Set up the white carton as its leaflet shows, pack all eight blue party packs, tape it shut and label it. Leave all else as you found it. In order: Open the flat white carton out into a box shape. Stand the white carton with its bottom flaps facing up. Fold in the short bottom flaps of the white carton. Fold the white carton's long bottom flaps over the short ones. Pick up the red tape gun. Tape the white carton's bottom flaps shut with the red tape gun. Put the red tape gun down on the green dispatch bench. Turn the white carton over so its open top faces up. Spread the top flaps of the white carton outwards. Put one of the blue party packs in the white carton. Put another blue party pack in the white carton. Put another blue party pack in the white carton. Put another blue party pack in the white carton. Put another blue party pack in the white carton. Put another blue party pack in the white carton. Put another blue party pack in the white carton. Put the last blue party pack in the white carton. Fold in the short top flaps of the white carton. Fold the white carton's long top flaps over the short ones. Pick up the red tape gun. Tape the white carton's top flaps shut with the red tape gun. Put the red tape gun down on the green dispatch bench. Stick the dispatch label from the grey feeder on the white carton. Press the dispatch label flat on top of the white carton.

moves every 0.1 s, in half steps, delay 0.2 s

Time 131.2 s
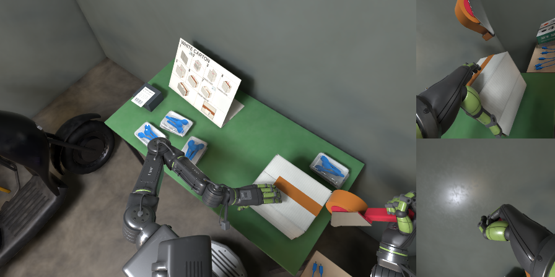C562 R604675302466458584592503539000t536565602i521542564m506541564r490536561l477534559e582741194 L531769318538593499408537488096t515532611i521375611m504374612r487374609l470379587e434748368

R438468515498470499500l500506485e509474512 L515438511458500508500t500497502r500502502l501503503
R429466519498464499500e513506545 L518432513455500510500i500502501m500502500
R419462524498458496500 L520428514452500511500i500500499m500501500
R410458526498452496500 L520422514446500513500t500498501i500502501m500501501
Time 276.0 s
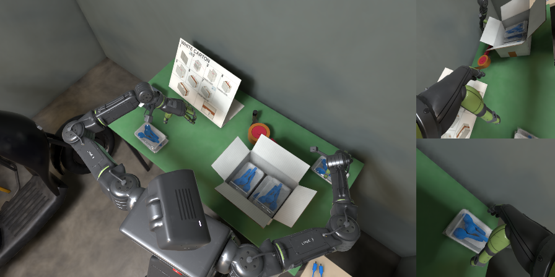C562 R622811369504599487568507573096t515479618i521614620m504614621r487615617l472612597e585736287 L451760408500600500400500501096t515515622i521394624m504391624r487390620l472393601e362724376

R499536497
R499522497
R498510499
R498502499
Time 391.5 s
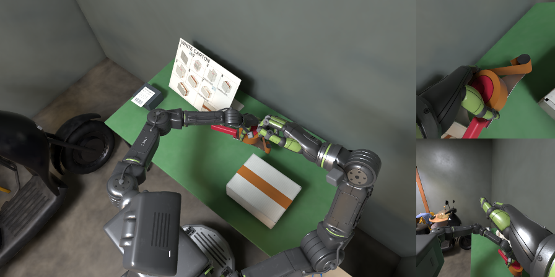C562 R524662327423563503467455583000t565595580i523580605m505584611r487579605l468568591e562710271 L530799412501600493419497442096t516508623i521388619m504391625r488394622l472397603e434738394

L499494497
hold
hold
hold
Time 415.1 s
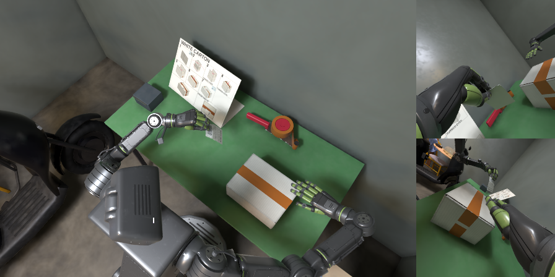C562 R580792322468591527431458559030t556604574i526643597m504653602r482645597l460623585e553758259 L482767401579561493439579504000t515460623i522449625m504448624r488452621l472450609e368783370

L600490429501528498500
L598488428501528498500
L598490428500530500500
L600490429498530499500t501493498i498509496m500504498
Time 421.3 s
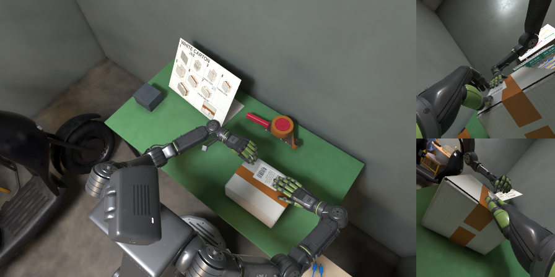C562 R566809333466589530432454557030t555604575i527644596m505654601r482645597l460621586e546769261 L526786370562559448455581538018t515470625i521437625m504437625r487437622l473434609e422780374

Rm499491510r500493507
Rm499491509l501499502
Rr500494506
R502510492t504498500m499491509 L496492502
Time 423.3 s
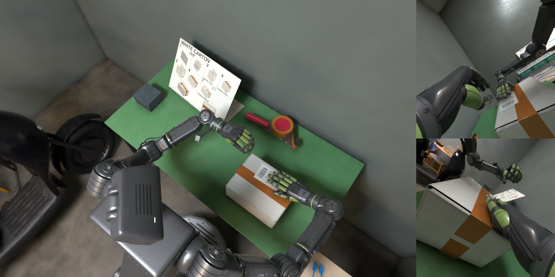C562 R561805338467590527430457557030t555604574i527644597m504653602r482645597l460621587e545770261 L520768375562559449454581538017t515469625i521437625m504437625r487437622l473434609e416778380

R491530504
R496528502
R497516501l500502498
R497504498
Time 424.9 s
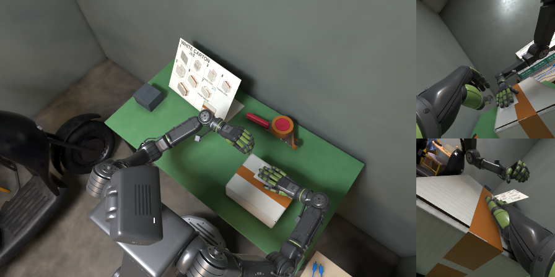C562 R552809345466590528430456556031t555604574i527645595m505655600r483646596l460623585e542774263 L520768374563559449454581538017t515469625i521437625m504437625r487437622l473434609e416777380

R509438489i500502497m500500501r500502497
R525434477i500503496r500502497
R549438457i500503496
R568442443
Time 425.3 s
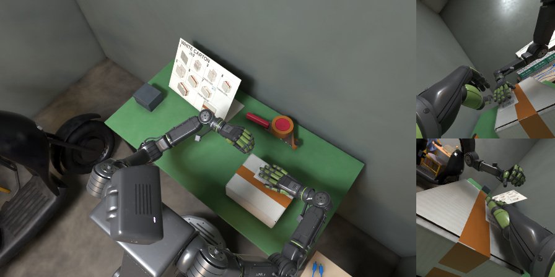C562 R553802344467591527430458557029t555604574i526641600m504654601r483643600l460623585e544772261 L520768375562559449454581537017t515469625i521437625m504437625r487437622l473434609e416777380

R577446436i501503497
R568452443
R550462458
R530474473i500501498
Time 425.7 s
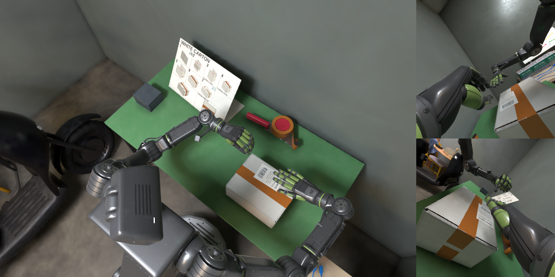C562 R567789333467590527430457557029t555604574i526642599m504654602r483643601l460623585e549764258 L520768374562559449454581538017t515469625i521437625m504437625r487437622l473434609e416778380

R510486487i499500500
R500494496i500499501
Ri500499501
hold
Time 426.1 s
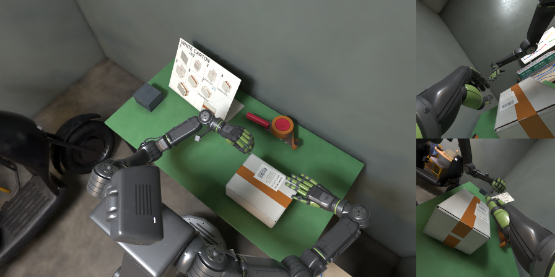C562 R575784327467590527430457557030t555604574i527644596m504654602r483643601l460623585e552759258 L520768375563559449454581538017t515469625i521437625m504437625r487437622l473434609e416778380

hold
hold
R496498500 L496496500
L493496500
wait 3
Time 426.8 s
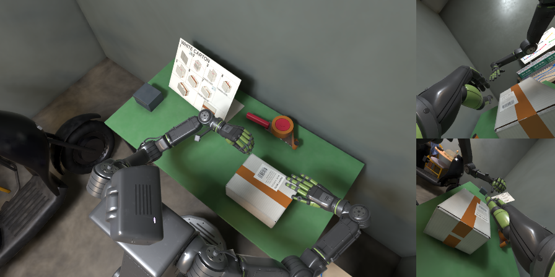C562 R575784326467590527430457557030t555604574i527643597m504654602r483643601l460623585e552759258 L520768375562559449454581538017t515469625i521437625m504437625r487437622l473434609e415778381

R497482485e505490484 L480486495t500509500i500491500m500490500r500490500l500491500
R495466469 L460474488t500521500i500479500m500479500r501483500l499479500
R492454458 L446468485t500530500i500472501m500472501r501475501l498473498
R491452456 L444466486i500477500r501481501l500479497
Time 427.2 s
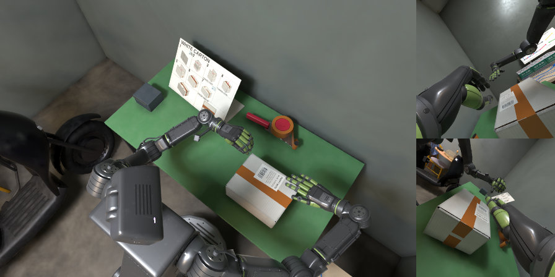C562 R575783326467590527430457557030t555604574i527643597m504654602r483643601l460623585e553758257 L519767374562559449454581538020t515471625i521436625m504436625r487435622l473433609e414778381

R494452455 L444466486m500487500r500485499
R495454458e506468457 L446466485r500492499
R495452458e506464457 L451468488498500499500
R495454458e503470463 L458474489l500499500
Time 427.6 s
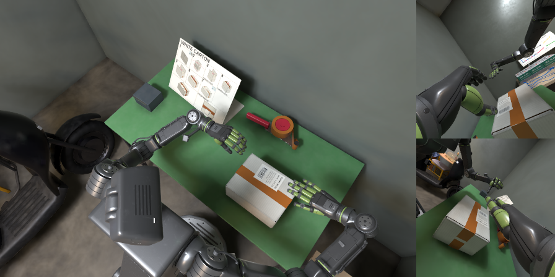C562 R574773316468591527429458557030t555604574i527643597m504654602r483643601l460623585e553755248 L507761371563559450454580538077t515499625i521407626m504408626r488410623l472405607e404779382

R494458462 L474484494
R496464467499500502500
R495478481
R497492494 L498500499
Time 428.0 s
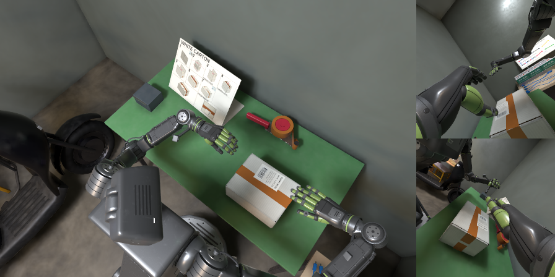C562 R574764307468591527429458557030t555604574i527643597m504654602r483643601l460623585e554749239 L499755369563559449454581537080t515501625i521406626m503406626r488405622l472404606e397779382

hold
hold
hold
hold
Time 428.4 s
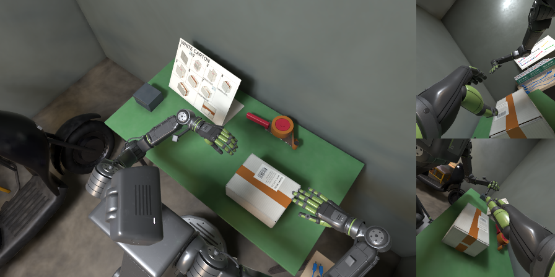C562 R574761305467591526430458557030t555604574i527643597m504654602r483643601l460623585e554747237 L499756369563559449454581537080t515501625i521406626m503406626r488405622l472404607e397779382

hold
hold
hold
hold
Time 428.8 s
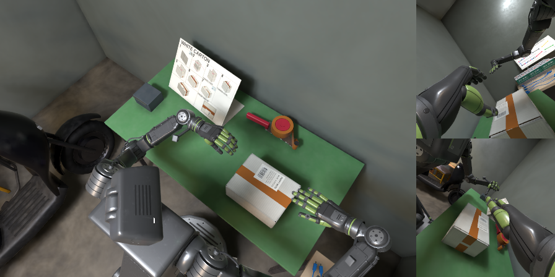C562 R574761305467591526430458557030t555604574i527643597m504654602r483643601l460623585e554747237 L499756369563559449454581537080t515501625i521406626m503406626r488405622l472404607e397779382

hold
hold
hold
hold
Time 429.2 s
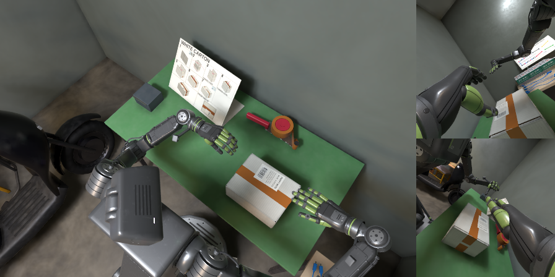C562 R574761305467591526430458557030t555604574i527643597m504654602r483643601l460623585e554747237 L499756369563559449454581537080t515501625i521406626m503406626r488405622l472404607e397779382

done
